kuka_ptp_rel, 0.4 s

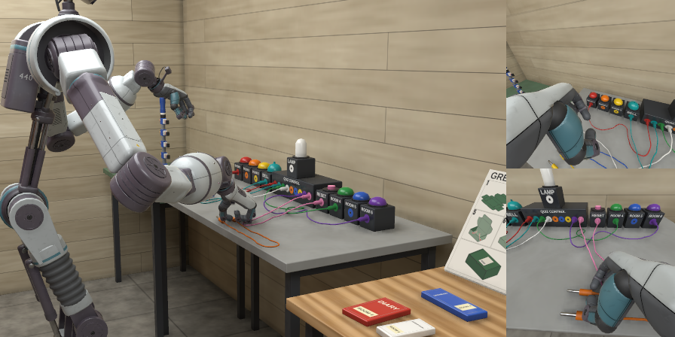R joints 22 53 -38 118 30 -52 75, 538 -182 1, -3 50 -87, 96 -22 -16, 4, tips 25 41 133, 27 76 135, 8 54 93. L joints 22 49 1 135 33 -91 79, 586 343 302, 31 -35 -89, -76 -64 -1, 10, tips 25 -37 133, 26 -80 135, 9 -55 93. Torso joints 539. Base. Camera -354 -2067 553, 45 88 -17, 89 -46 -1

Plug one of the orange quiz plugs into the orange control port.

R: PTP_REL {A1 0.09, A2 -0.71, A3 -0.05, A4 -0.12, A5 -0.41, A6 -0.47, A7 -0.08}
R: GRIP(5.0)
R: SET_index({index_x -0.7, index_y 1.1, index_z 0.6})
L: PTP_REL {A1 0.00, A2 0.00, A3 0.02, A4 -0.13, A5 0.04, A6 0.09, A7 -0.06}
L: GRIP(9.9)
